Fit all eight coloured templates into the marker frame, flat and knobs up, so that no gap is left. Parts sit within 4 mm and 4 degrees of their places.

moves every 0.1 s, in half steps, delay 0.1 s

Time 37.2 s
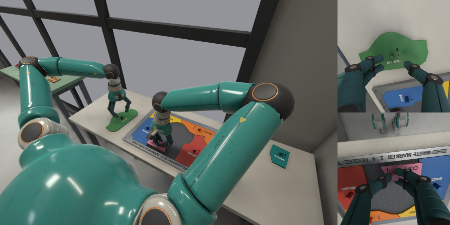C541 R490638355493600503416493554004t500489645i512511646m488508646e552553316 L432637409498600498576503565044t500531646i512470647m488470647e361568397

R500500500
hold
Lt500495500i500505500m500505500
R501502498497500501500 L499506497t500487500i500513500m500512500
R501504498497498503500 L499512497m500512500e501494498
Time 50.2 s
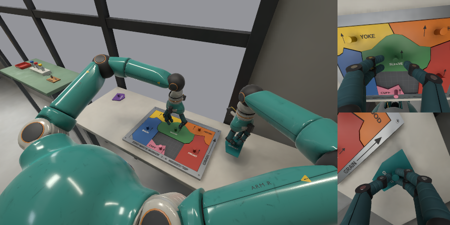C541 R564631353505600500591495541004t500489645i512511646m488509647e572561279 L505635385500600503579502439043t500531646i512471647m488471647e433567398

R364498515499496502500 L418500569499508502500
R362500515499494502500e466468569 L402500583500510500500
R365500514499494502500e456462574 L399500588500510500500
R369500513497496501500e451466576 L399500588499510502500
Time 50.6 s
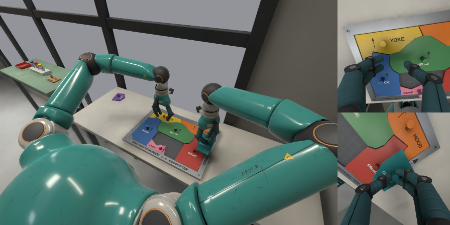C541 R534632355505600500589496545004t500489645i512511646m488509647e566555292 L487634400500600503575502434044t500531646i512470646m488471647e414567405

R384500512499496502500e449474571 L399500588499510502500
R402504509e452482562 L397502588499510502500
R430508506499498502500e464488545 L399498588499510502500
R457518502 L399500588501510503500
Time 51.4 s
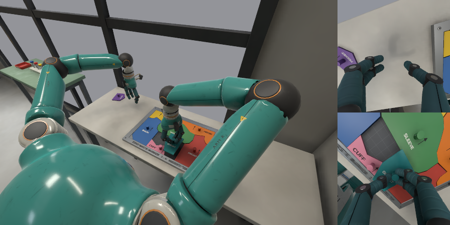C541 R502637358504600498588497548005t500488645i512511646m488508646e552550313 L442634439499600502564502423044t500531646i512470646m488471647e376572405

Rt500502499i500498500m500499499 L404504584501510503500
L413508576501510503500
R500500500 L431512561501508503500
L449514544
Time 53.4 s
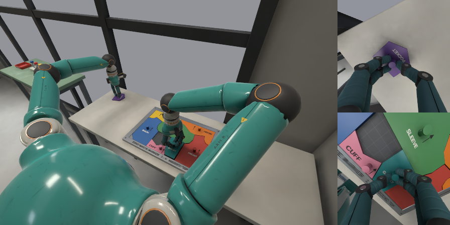C541 R503642357504600501587496548005t500488646i512511647m488509646e553551313 L412644462498600503556504418008t500512646i512486647m488488647e366578403

R500502500t500503499 Lt500494497i500504498m500503498
R501502498t500504499i500496499m500497499 Lt500497498i500501499m500501499
Rt500505499 Lt500497499i500503499m500501500
R503502499 Lt500497499i500504499m500502500
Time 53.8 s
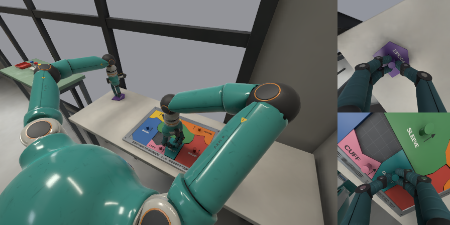C541 R503643357504600501587496548004t500489645i512511646m488509646e553552314 L412644462498600503556504418005t500510645i512487646m488491645e366578403

Rt500503499i500497499m500498499 L500492500t500495498i500505498
R500502500t500502499 L500482500i500506498m500503499
Rt500501499i500498499m500499500 L500464500m500502499
L500454500
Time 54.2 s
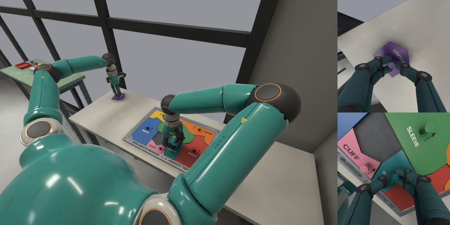C541 R503643356504600501587496548004t500489645i512511647m488509646e553552313 L412642462498600503556504418004t500510645i512487646m488491646e366578403

L500456500t500496499
Rt500501500i500499500m500500499 L500466500
L500480500
hold
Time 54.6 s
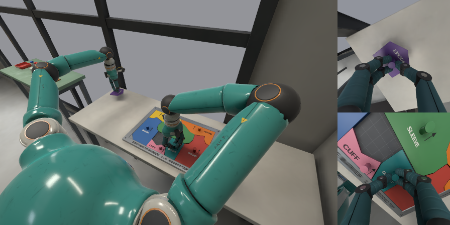C541 R503643356504600501587496548005t500488645i512511646m488509646e553552314 L412633462498600503556504418004t500510645i512488646m488492645e366575403

Ri500498499m500499500 Lt500497499i500504499m500501500
Lm500500501
Rm500499500 L501500498t500498499
Ri500499500 L508500490500506500500i500503499
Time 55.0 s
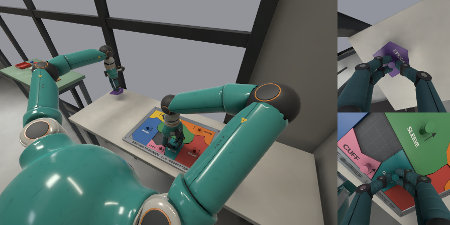C541 R503643356504600501587496548005t500488646i512511647m488509646e553552314 L412633462498600503556504418004t500510645i512487647m488491646e366575403

Rt500499500i500501500m500501500 L518498479500514500500m500500499
Rt500498500i500503500m500503500 L536496457500526500500t500498499
Rt500496500i500504500m500504500 L551494435498536499500t500499499i500502499
R501496498t500495500i500505500m500505500 L569494415498546499500t500498499i500503499
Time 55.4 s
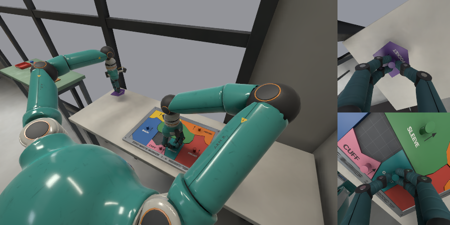C541 R503643356504600501587496548007t500487646i512512647m488510646e553552314 L417632457499600504547504412004t500511645i512487647m488491646e365575402

R501490498t500488500i500511500m500512500 L579496402498556499500e509484499
R500476500t500484500i500515500m500517500 L584498395496560499500t500496498i500505498m500502499
R503464499 L584498393496560499500t500494498i500506498m500503499
R510458495 L584500393496560499500i500507498
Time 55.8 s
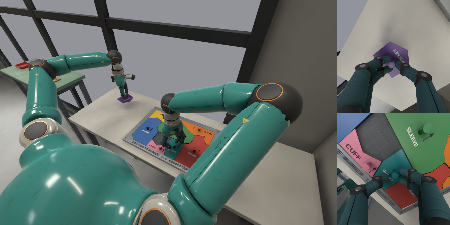C541 R503640356504600501587496549029t500476646i512522647m488521646e553551312 L433631436500600503508503400004t500511645i512487647m488491645e367572402

R525456487 L584500395498560499500t500493498m500504499e550490515
R551456475499500502500 L584500395498560499500t500495498m500502499e561486514
R576456462e554520415 L584498393499560497500i500506498e570488513
R599452451499500502500 L586500394499560497500t500498499i500504498m500500501e582490513
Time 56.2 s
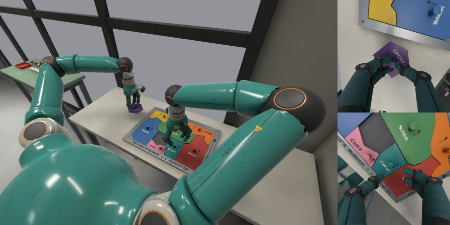C541 R509631353504600501587496549044t500469646i512529647m488530646e558549303 L452631413501600502463502407003t500510645i512487647m488492645e378570405

R613448445499500504500 L584500395499560497500t500499500i500503499m500499501e590490509
R614448443e545548386 L584500395499560497500e597492505
R606452447497500501500 L581500397499558497500e602496498
R589462456 L576500405499554497500i500503499e596496492
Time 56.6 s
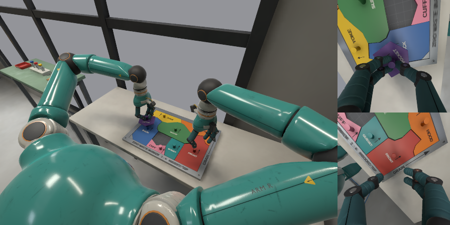C541 R532619342501600501587499549044t500469646i512530647m488530646e570558277 L471631390503600501425503434004t500511646i512487647m488492646e397568407

R563472470498500499500 L562502422499546497500t500499499m500499500
R535484484498500499500 L544508443499532497500i500502499
R515494494 L529518463499520497500m500498500
R504498499 L514524484501510498500m500499500
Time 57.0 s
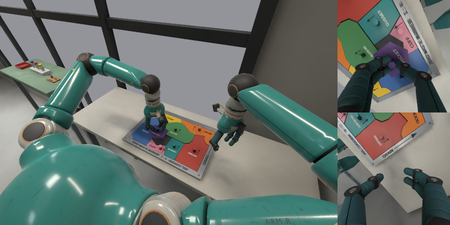C541 R547613335500600500587500549044t500469646i512530647m488530646e572563265 L485632372504600499407503463005t500511645i512487647m488491646e416568405

L504526495500504500500t500497499i500504498m500501499
L500522500
L500514500t500496499m500502500
Li500504499m500502500
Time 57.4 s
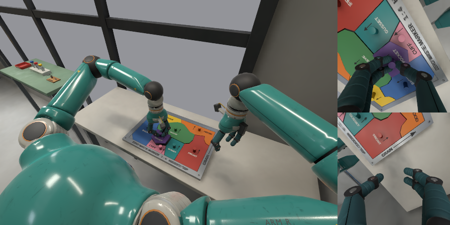C541 R547613335500600500587500549044t500469646i512530647m488530646e572563265 L487637370504600499405504468004t500511645i512488646m488491645e420571405

Li500505499
hold
L499500502t500497499i500504499
Lt500498499i500503499m500501500
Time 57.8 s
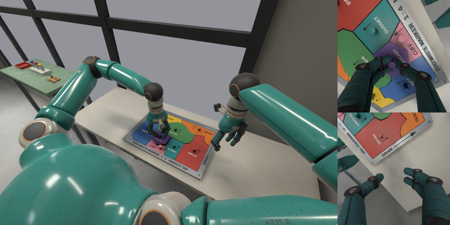C541 R547613335500600500587500549044t500469646i512530647m488530646e572563265 L487638370504600499405504468004t500510645i512488647m488491646e420571405

L501502503
L503504505502498501500t500499499i500502499m500500499
L503506505m500499500
L503508503502500501500
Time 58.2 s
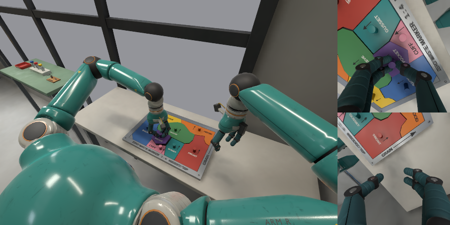C541 R547613335500600500587500549044t500469646i512530647m488530646e572563265 L487639371504600500406504467005t500511645i512488647m488491646e420571405

L503510503502500501500t500497499i500503499m500501500
L501508503
L500508500t500496499i500504499
L498508499t500497499
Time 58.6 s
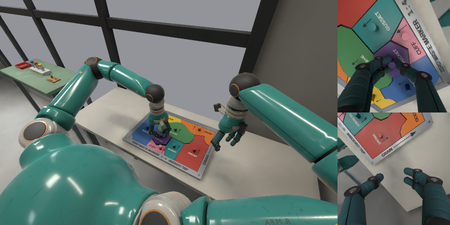C541 R547613335500600500587500549044t500469646i512530647m488530646e572563265 L488641371504600501406504467005t500511645i512488647m488491646e421572405

L500508500
L500506500t500498499
hold
Li500503499
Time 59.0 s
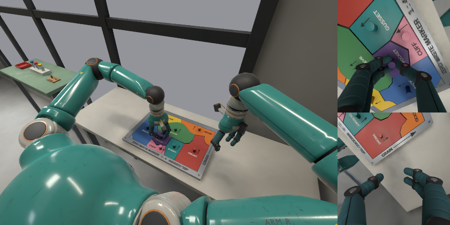C541 R547613335500600500587500549044t500469646i512530647m488530646e572563265 L488642371504600501406504467004t500511645i512488647m488491646e421573406

L500502500t500498500i500502499
hold
L500502500m500499500
Lt500499499
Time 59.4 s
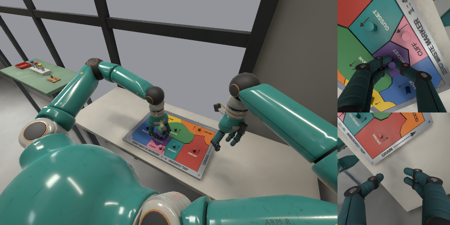C541 R547613335500600500587500549044t500469646i512530647m488530646e572563265 L488643371504600501406504467005t500511646i512487647m488491646e421573406

Li500502499
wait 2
Lt500498499m500501500
Lt500499500i500501500
Lt500501500i500499500m500499500
Lt500503500i500498500m500497500
Lt500504500i500496500m500496500
Lt500505500i500495500m500495500
Lt500512500i500488500m500487500
Lt500516500i500486500m500483501
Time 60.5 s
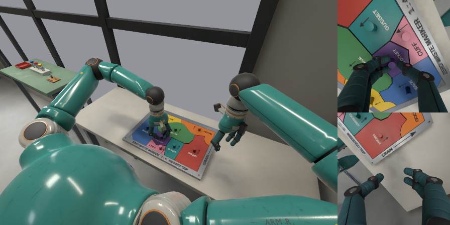C541 R547613335500600500587500549044t500469646i512530647m488530646e572563265 L488643371504600501406504467015t500516645i512483647m488486646e421573406

hold
hold
hold
hold
hold
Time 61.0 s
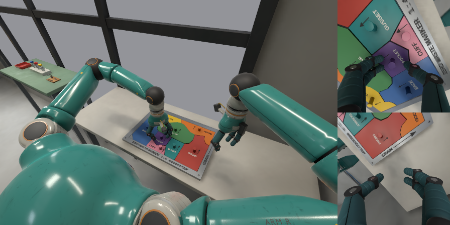C541 R547613335500600500587500549044t500469646i512530647m488530646e572563265 L488643371504600501406504467044t500531645i512470647m488471647e421573406

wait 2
L500496500
L500490500
L500476500e496478494
L497464501e492472493
L489454507
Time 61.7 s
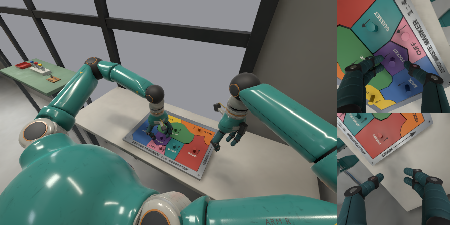C541 R547613335500600500587500549044t500469646i512530647m488530646e572563265 L488640371504600501406504467044t500531645i512470647m488471647e420571405

L476450515499498502500
L452444528499494502500
L430442540499492502500
L411436550499490504500
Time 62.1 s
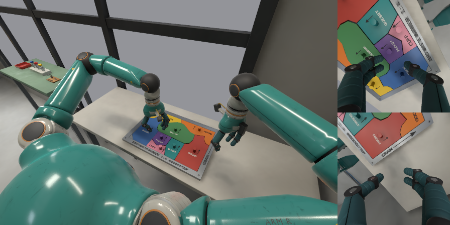C541 R548613335500600500587500549044t500469646i512530647m488530646e572563265 L482629375503600501406503465044t500531645i512470647m488471647e412566405

L403434556499490504500e388480494
L416446548499490504500e409484488
L437460536501492504500e434490488
L465476522
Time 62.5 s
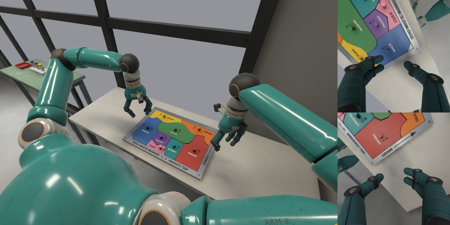C541 R547613335500600500587500549044t500469646i512530647m488530646e572563265 L462616385502600500409502458044t500531645i512470647m488471647e390563404

L484490511
L494496504499498502500
hold
hold
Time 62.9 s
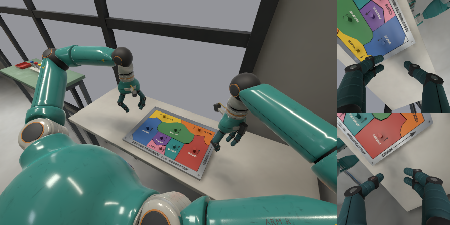C541 R547613335500600500587500549044t500469646i512530647m488530646e572563265 L457612389500600500410500456044t500531645i512470647m488471647e384562403

hold
hold
hold
hold
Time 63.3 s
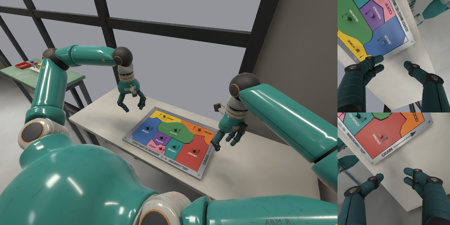C541 R547613335500600500587500549044t500469646i512530647m488530646e572563265 L457612389500600500410500456044t500531645i512470647m488471647e385562403

hold
hold
hold
hold
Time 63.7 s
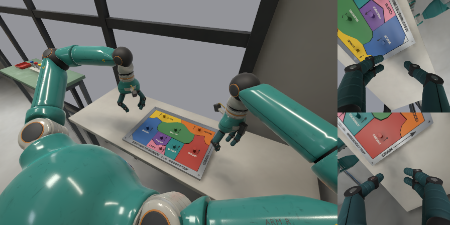C541 R547613335500600500587500549044t500469646i512530647m488530646e572563265 L457612389500600500410500456044t500531645i512470647m488471647e385562403

done
